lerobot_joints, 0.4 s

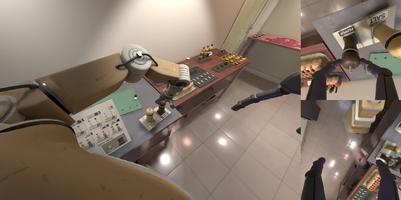R joints 135 15 -108 92 -85 43 72, 375 -167 438, 0 0 -100, 0 100 0, 126, tips 0 -74 146, 0 74 147. L joints 91 -4 -124 54 -71 0 113, 518 192 152, 24 29 -93, -78 63 0, 42, tips 0 29 146, 0 -29 146. Torso joints 671. Base. Head 30 48. Camera 85 39 678, 58 33 -75, 50 -87 0
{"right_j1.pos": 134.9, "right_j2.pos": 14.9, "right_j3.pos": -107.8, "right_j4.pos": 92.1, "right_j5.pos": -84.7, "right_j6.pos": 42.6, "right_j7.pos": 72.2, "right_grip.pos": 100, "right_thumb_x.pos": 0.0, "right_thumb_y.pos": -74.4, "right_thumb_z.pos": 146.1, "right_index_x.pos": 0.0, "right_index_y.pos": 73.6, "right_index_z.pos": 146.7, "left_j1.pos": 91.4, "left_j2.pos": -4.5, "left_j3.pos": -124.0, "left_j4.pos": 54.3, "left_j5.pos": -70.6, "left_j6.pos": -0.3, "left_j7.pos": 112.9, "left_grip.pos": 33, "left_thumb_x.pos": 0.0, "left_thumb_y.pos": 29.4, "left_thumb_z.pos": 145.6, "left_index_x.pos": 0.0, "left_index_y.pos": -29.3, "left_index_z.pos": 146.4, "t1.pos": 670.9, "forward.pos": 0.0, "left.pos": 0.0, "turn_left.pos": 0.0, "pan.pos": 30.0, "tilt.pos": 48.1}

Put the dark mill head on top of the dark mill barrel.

{"right_j1.pos": 134.9, "right_j2.pos": 14.9, "right_j3.pos": -107.8, "right_j4.pos": 92.0, "right_j5.pos": -84.7, "right_j6.pos": 42.6, "right_j7.pos": 72.1, "right_grip.pos": 100, "right_thumb_x.pos": 0.0, "right_thumb_y.pos": -74.4, "right_thumb_z.pos": 146.1, "right_index_x.pos": 0.0, "right_index_y.pos": 73.6, "right_index_z.pos": 146.8, "left_j1.pos": 91.3, "left_j2.pos": -5.2, "left_j3.pos": -124.4, "left_j4.pos": 52.9, "left_j5.pos": -71.0, "left_j6.pos": 0.4, "left_j7.pos": 112.3, "left_grip.pos": 37, "left_thumb_x.pos": 0.0, "left_thumb_y.pos": 32.9, "left_thumb_z.pos": 145.6, "left_index_x.pos": 0.0, "left_index_y.pos": -32.6, "left_index_z.pos": 146.4, "t1.pos": 670.8, "forward.pos": 0.0, "left.pos": -0.1, "turn_left.pos": 0.0, "pan.pos": 30.0, "tilt.pos": 48.1}
